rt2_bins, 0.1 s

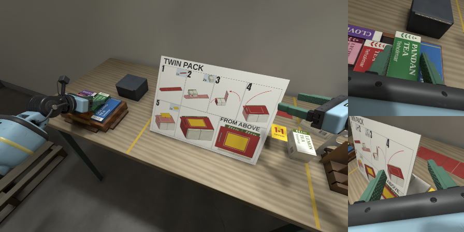R 504 -335 236, 82 44 -37, 48 -88 0, 79. L 699 341 79, 78 -32 -53, -38 -93 1, 54. Base. Head 0 46. Camera 167 0 528, 70 0 -72, 0 -100 0

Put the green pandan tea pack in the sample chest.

0 128 128 128 128 128 128 72 128 128 127 128 127 128 135 128 128 128 128 128
